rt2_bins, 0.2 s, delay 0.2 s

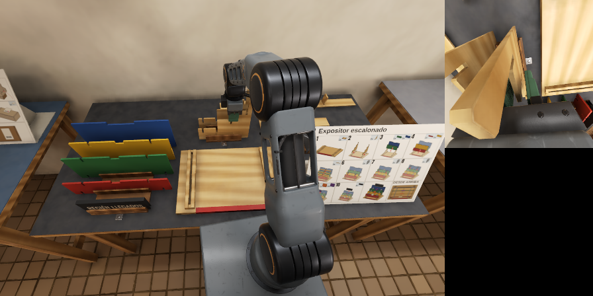R 566 18 149, 0 0 -100, -99 11 0, 24. Base. Camera 12 154 720, 57 -10 -81, -17 -99 0

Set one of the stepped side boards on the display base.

0 128 128 128 128 128 128 255 128 128 128
